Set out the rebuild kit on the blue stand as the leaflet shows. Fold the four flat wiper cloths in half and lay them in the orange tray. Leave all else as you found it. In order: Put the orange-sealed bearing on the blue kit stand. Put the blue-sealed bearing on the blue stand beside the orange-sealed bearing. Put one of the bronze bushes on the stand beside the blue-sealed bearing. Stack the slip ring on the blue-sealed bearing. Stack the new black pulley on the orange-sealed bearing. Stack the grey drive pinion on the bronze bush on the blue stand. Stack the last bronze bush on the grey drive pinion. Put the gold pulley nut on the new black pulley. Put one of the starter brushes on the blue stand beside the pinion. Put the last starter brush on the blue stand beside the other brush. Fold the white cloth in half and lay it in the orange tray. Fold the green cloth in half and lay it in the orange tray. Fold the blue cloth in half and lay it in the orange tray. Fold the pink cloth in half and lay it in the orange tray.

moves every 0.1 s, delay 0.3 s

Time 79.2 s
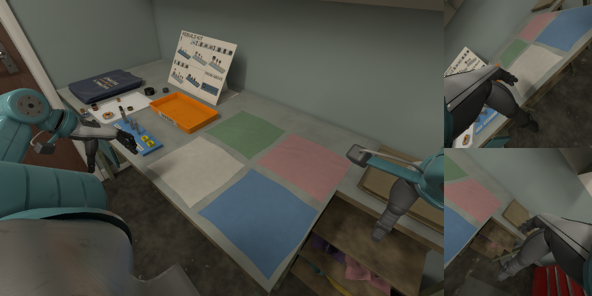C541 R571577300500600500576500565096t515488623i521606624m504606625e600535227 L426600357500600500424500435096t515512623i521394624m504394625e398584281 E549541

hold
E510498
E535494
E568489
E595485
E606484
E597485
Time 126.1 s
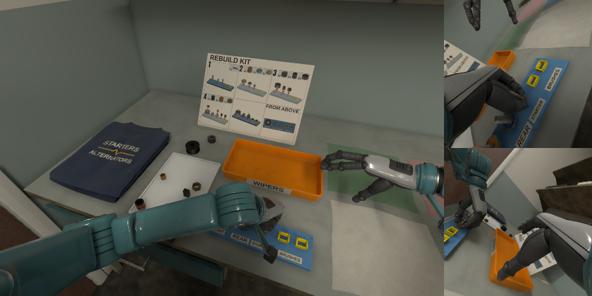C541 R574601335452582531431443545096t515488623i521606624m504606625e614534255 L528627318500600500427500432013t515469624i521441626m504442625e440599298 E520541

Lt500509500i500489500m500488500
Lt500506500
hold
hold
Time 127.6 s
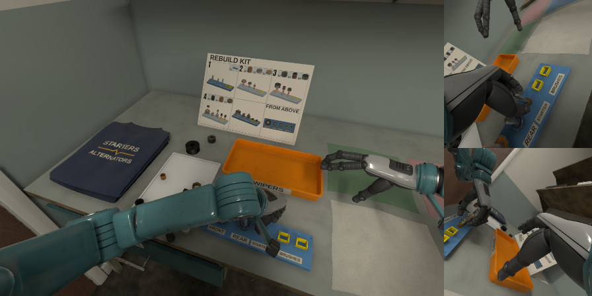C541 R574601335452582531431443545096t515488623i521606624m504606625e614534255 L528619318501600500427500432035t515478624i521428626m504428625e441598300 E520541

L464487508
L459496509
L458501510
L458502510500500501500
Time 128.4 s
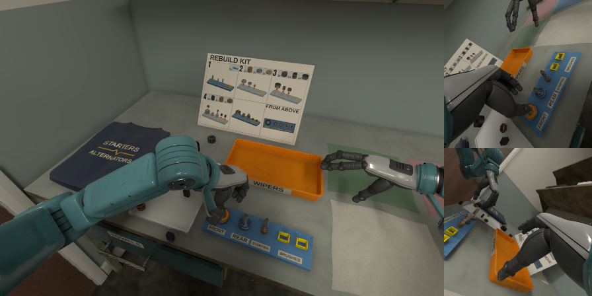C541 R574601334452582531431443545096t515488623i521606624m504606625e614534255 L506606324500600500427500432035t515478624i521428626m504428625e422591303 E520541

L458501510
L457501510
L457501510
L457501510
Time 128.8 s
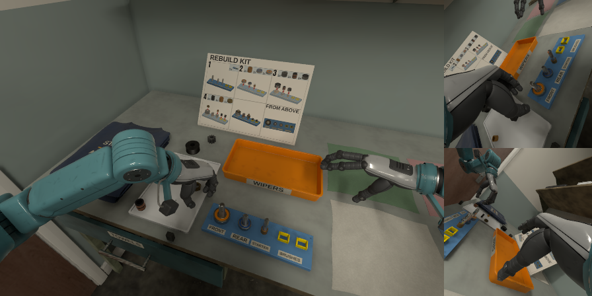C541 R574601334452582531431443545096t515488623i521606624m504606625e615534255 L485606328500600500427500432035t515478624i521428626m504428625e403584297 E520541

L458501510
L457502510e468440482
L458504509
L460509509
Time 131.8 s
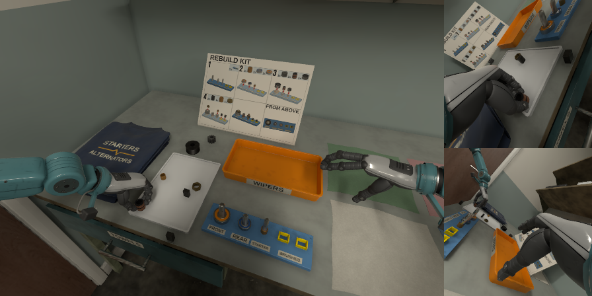C541 R574601335452582531431443545096t515488623i521606624m504606625e614534255 L442628339500600500427500432018t515471625i521438626m504437626e375547282 E520541

Lm500503499
L500498500t501488497
L500495500
L501488500i500508498
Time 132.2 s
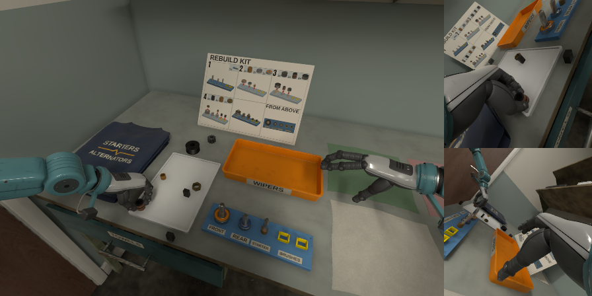C541 R574601334452582531431443545096t515488623i521606624m504606625e614534255 L442628339500600500427500432018t515471624i521438625m504438625e375547282 E520541

L502481500
L508475500t501487497
L518472498i499509497m500504499
L528474495
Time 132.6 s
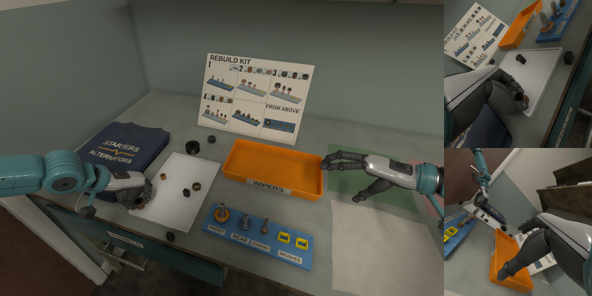C541 R574601334452582531431443545096t515488623i521606624m504606625e615534255 L442626339500600500427500432018t515471624i521438625m504437625e375545282 E520541

L534480493
L537484493t502487496
L539485493t502486496
L540487492i499509497
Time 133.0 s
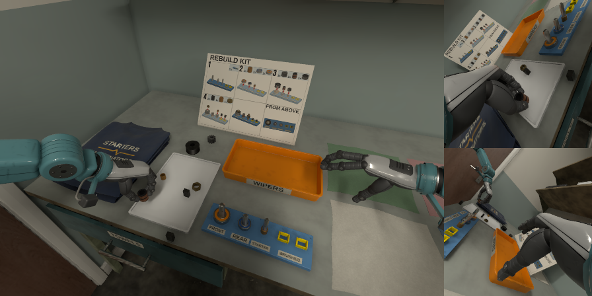C541 R574601335452582531431443545096t515488623i521606624m504606625e614534255 L449615338500600500427500432017t515471625i521438626m504437625e375544283 E520541

L541488492
L541490492
L541492491
L541495491
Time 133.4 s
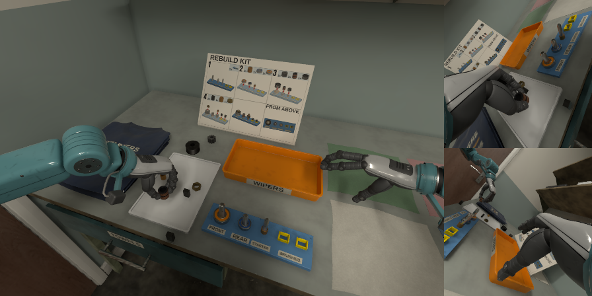C541 R574601334452582531431443545096t515488623i521606624m504606625e615534255 L463609335500600500427500432017t515470624i521438626m504437625e383568286 E520541

L541497491
L541498491
L542499491
L542500491
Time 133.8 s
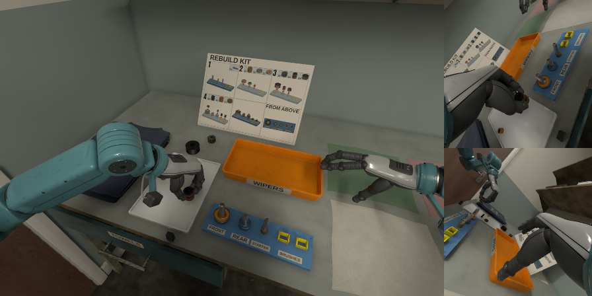C541 R574601335452582531431443545096t515488623i521606624m504606625e614534255 L483605331500600500427500432017t515470624i521438626m504437625e399582296 E520541

L541500491
L538502492
L533506493
L524511495
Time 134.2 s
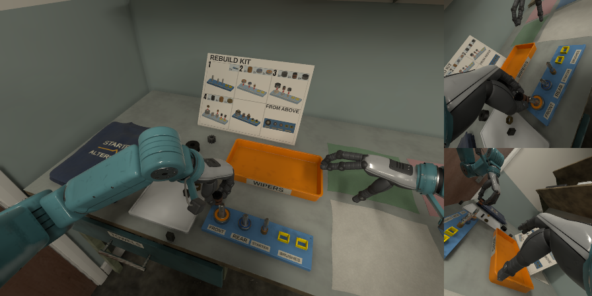C541 R574601335452582531431443545096t515488623i521606624m504606625e614534255 L500605327500600500427500432017t515470624i521438626m504437625e418589303 E520541

L514515497
R500500500 L507515498
L503511499
L501507499
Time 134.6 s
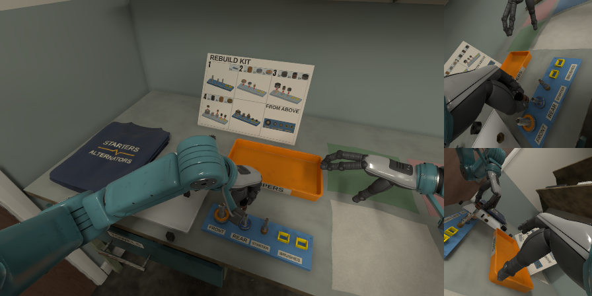C541 R574601335452582531431443545096t515488623i521606624m504606625e614534255 L514607324500600500427500432017t515470624i521438626m504437625e431592304 E520541

hold
hold
hold
L500500500
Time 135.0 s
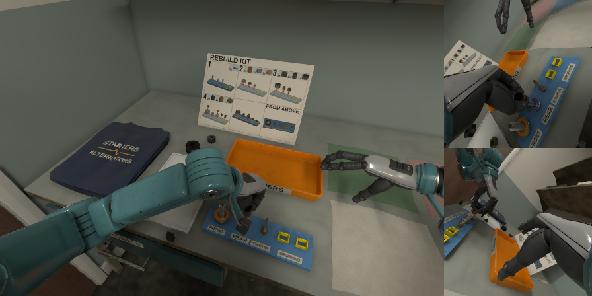C541 R574601335452582531431443545096t515488623i521606624m504606625e614534255 L516612323500600500427500432017t515470624i521438626m504437625e432594302 E520541

L500502500
L500504500
L500506500
L500509500
L500511500
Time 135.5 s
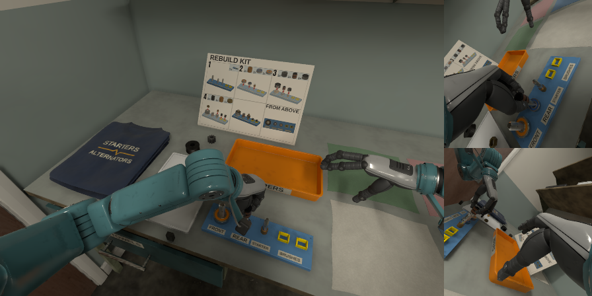C541 R574601335452582531431443545096t515488623i521606624m504606625e614534255 L516613323500600500427500432017t515470624i521438626m504437625e432594302 E520541

L500512500
L500511500
L500510500
L500509500
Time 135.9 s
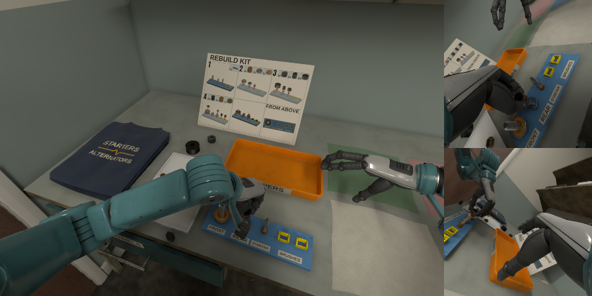C541 R574601335452582531431443545096t515488623i521606624m504606625e614534255 L516616323500600500427500432017t515470624i521438626m504437625e431595301 E520541

L500507500
L500506500
L500504500
L500502500
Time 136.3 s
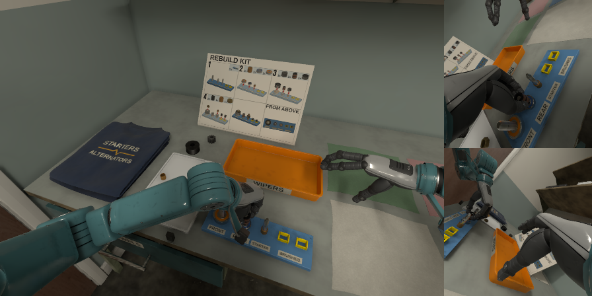C541 R574601335452582531431443545096t515488623i521606624m504606625e614534255 L516621323500600500427500432017t515470624i521438626m504437625e430597299 E520541

hold
hold
Lt501493498i500505498m500502499
Lt500501500i500501500m500501500
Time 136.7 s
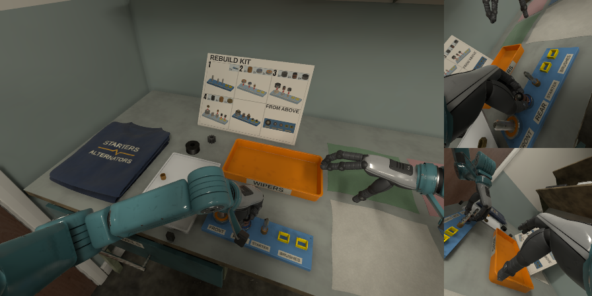C541 R574601335452582531431443545096t515488623i521606624m504606625e614534255 L516622323500600500427500432017t515470624i521438626m504437625e429597298 E520541

Li500499500m500499500
Lt500501500i500498500m500498500
Lt500501500i500498500m500497500
Lt500502500i500497500m500497500
Lt500507500i500492500m500493500
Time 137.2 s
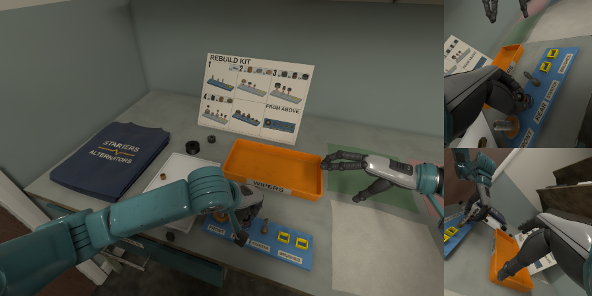C541 R574601335452582531431443545096t515488623i521606624m504606625e614534255 L516622323500600500427500432020t515472625i521437626m504437626e429597298 E520541

Lt500505500i500493500
hold
Li500499500
Lt501500500
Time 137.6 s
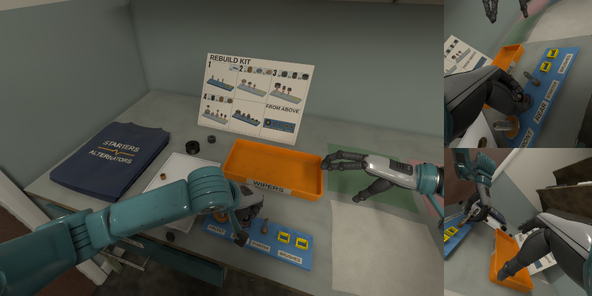C541 R574601335452582531431443545096t515488623i521606624m504606625e614534255 L516622323500600500427500432027t515475625i521433626m504433626e429597298 E520541

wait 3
L500497500t500505500i500495500m500495500
L500492500t500510500i500490500m500490500
L500483500t500514500i500487500m500487500
L500476501
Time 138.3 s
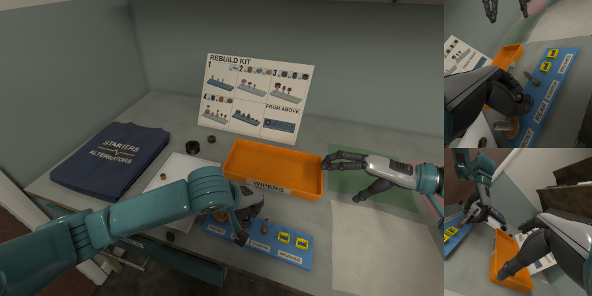C541 R574601335452582531431443545096t515488623i521606624m504606625e614534255 L516622323500600500427500432035t515478625i521428626m504428626e429597298 E520541

L496473508500499500500
L491474516500497500500
L485484527500496500500
L480494535500495500500
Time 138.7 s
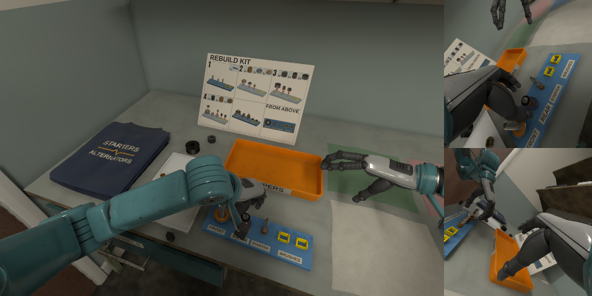C541 R574601335452582531431443545096t515488623i521606624m504606625e614534255 L516615324500600500427500432061t515491625i521415626m504415626e431595301 E520541

L478500539500494501500e483488505
L478501540500493500500
L478502540500494500500
L478502539500494500500
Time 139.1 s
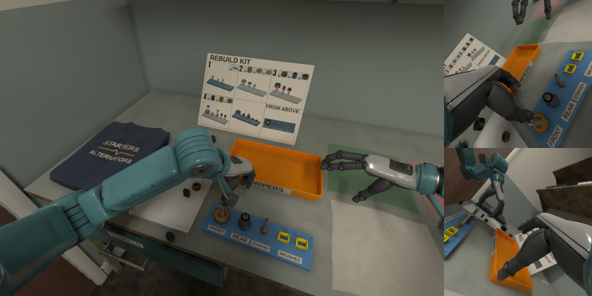C541 R574601335452582531431443545096t515488623i521606624m504606625e614534255 L510609334500600500431500428063t515493625i521415626m504415626e428591304 E520541

L478501539501494500500
L478501539501494500500
L477501539501494500500
L478501539500494500500
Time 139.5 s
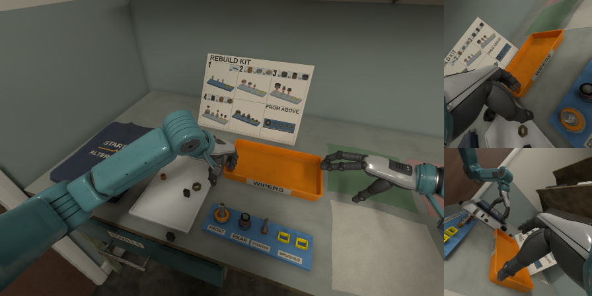C541 R574601335452582531431443545096t515488623i521606624m504606625e614534255 L500610353500600500439499421063t515493625i521415626m504415626e423587306 E520541

L478501539500494500500
L478501539501494500500
L478501539501494500500
L479502539501493500500
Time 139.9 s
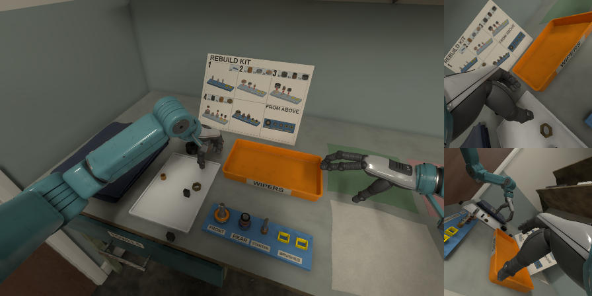C541 R574601335452582531431443545096t515488623i521606624m504606625e614534255 L491610370500600499446499416063t515493625i521415626m504415626e421584308 E520541

L479503539501493500500
L479506537501494500500
L483511533501496500500
L487515528
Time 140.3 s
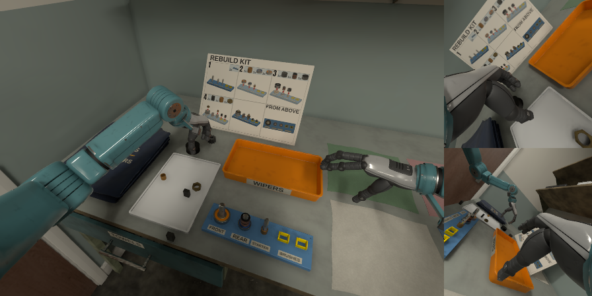C541 R574601335452582531431443545096t515488623i521606624m504606625e614534255 L482611386500600500454500411063t515493625i521415626m504415626e423580312 E520541

L491516521
L495515515
L497511510
L498507506500500501500
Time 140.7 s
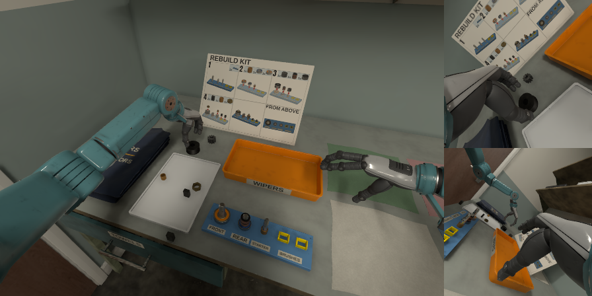C541 R574601335452582531431443545096t515488623i521606624m504606625e614534255 L475616400500600500458500409063t515493625i521415626m504415626e428576315 E520541

hold
hold
hold
L500502500
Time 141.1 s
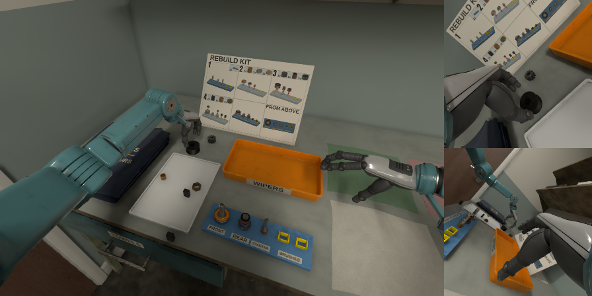C541 R574601335452582531431443545096t515488623i521606624m504606625e614534255 L473620404500600500458500409063t515493625i521415626m504415626e432575317 E520541

L500505500
L500509500
L500511500
L501514500500500499500
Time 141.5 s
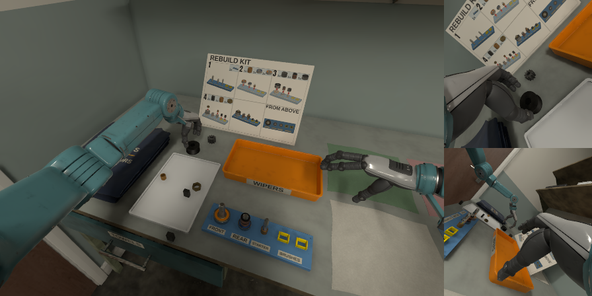C541 R574601335452582531431443545096t515488623i521606624m504606625e614534255 L473621404500600500458500409063t515493625i521415626m504415626e433575317 E520541

L501515500
L500513500
L500510500
L500507500
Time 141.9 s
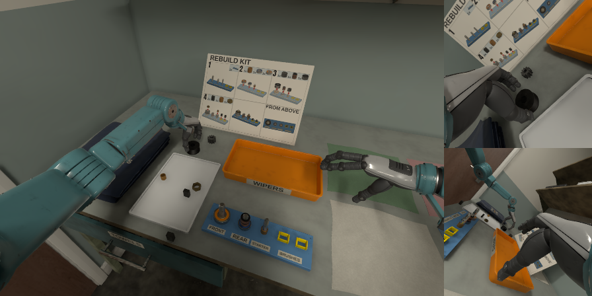C541 R574601335452582531431443545096t515488623i521606624m504606625e614534255 L474626404500600500458500409063t515493625i521415626m504415626e434576316 E520541

L500505500
hold
hold
Lt500497500i500501500m501503500
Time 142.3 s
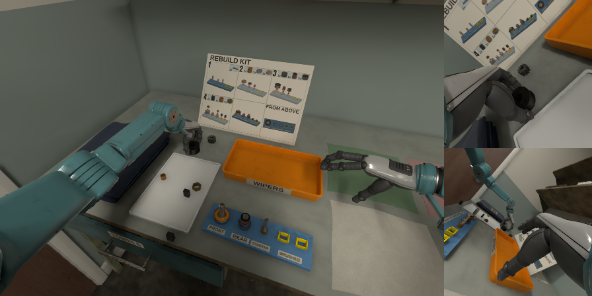C541 R574601335452582531431443545096t515488623i521606624m504606625e614534255 L474630404500600500458500409063t515493625i521415626m504415626e435577316 E520541

Lt500495500i500504500m501505500
Lm500505500
Lt500495500i500504500m500505500
Lt500496500i500504500m500505500
Lt500496500i500505500m500506500
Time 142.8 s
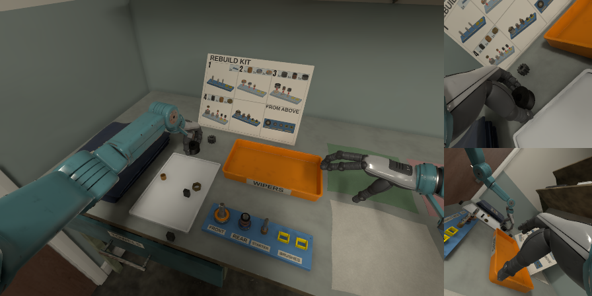C541 R574601335452582531431443545096t515488623i521606624m504606625e614534255 L474630404500600500458500409058t515490625i521417626m504418626e435577316 E520541

Lt500496500i500505500m500502500
Lt500501500i500506500m500500499
Lt500494499i500504499m500504499
Lt501481497i500512498m500508498
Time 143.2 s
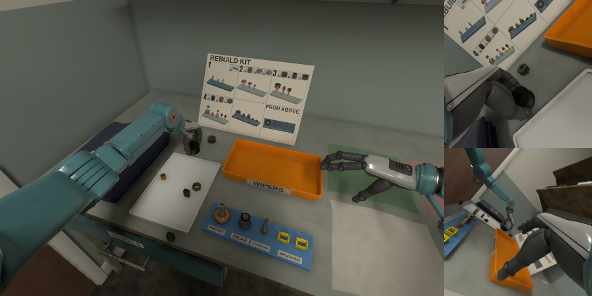C541 R574601335452582531431443545096t515488623i521606624m504606625e614534255 L474630404500600500458500409049t515487625i521422626m504422626e435577316 E520541

Lt502469493i499519496m500512497
Lt502467492i499521495m500512497
Lt502466491i499522494m501514496
hold
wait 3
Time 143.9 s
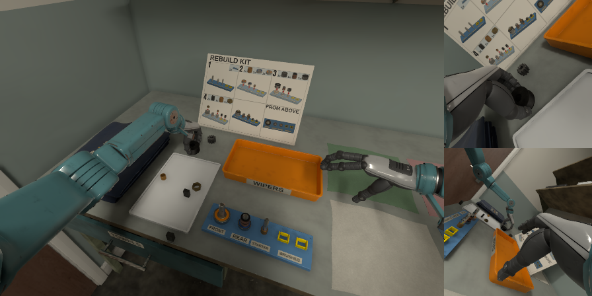C541 R574601335452582531431443545096t515488623i521606624m504606625e614534255 L474630404500600500458500409045t515484624i521424625m504424625e435577316 E520541

L500497500
L500492500
L500484499
L501476498
L503470492
L505467486500501500500
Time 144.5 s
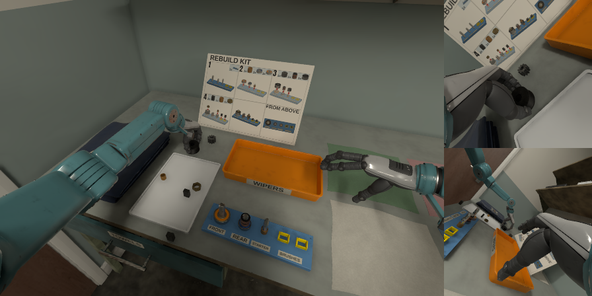C541 R574601335452582531431443545096t515488623i521606624m504606625e614534255 L474628403500600500458500409045t515485624i521425625m504424625e435577316 E520541

L508474476500504500500
L511482469500506500500e478505492
L513489465500506500500
L514492464499506500500
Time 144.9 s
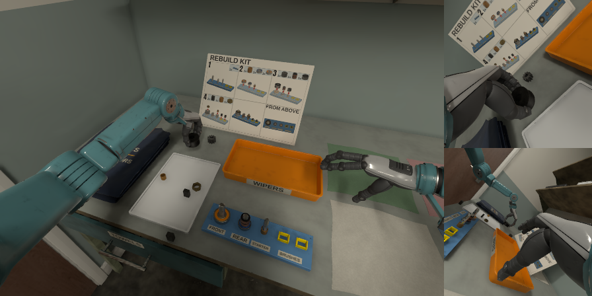C541 R574601335452582531431443545096t515488623i521606624m504606625e614534255 L475618400500600500458500409045t515485624i521425625m504424625e430576315 E520541

L514494463499506500500
L514494463499506500500
L514494463499506500500
L514494463499506500500
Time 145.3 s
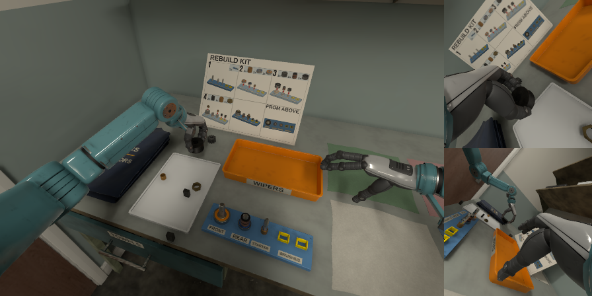C541 R574601335452582531431443545096t515488623i521606624m504606625e614534255 L481612384500600501449500414045t515485624i521425625m504424625e421579311 E520541

L514494464500506500500
L514494464500506500500
L514494463499506500500
L514494463499506500500
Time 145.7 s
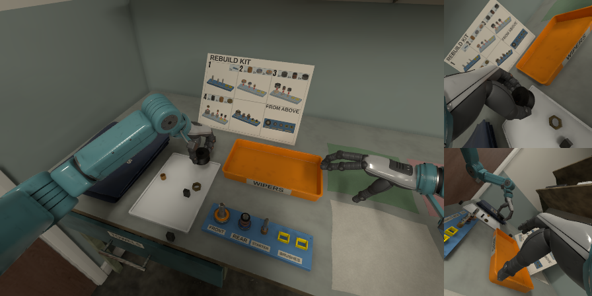C541 R574601335452582531431443545096t515488623i521606624m504606625e614534255 L486610369500600501442500419045t515485624i521425625m504424625e417582307 E520541

L514494463499506500500
L514493464500506500500
L514494464500506500500
L514495464499506500500
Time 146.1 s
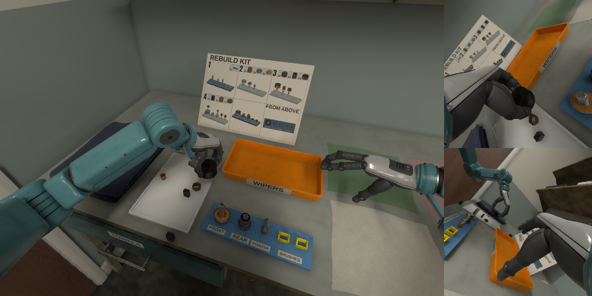C541 R574601335452582531431443545096t515488623i521606624m504606625e614534255 L492608353500600501435500424045t515485624i521425625m504424625e415584305 E520541

L512496468499505500500t504466491i499521495m500513497
L511499473499504500500
L508504479500503500500
L505508485
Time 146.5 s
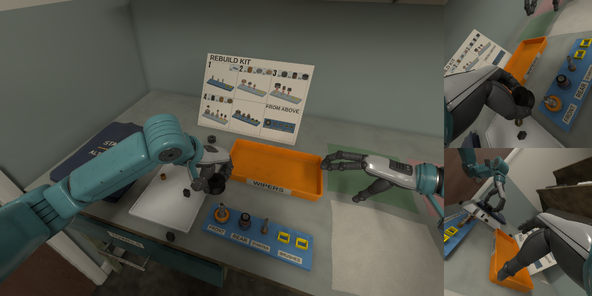C541 R574601335452582531431443545096t515488623i521606624m504606625e614534255 L498606338500600501429500430045t515485624i521425625m504424625e415586304 E520541

L503508491
L502505496
L501502498
hold
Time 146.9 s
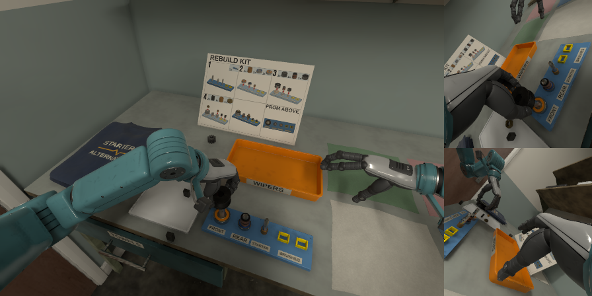C541 R574601335452582531431443545096t515488623i521606624m504606625e614534255 L500608330500600501427500432045t516485625i521425625m504424626e417589302 E520541

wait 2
L500500501
L501501501
L501503500
L501505500
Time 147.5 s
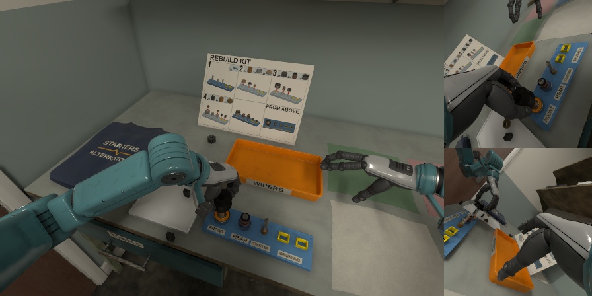C541 R574601335452582531431443545096t515488623i521606624m504606625e614534255 L501609329500600500427500432045t516485625i521425625m504424626e417590301 E520541

L500508500
L500510500
L500511500
L500511500
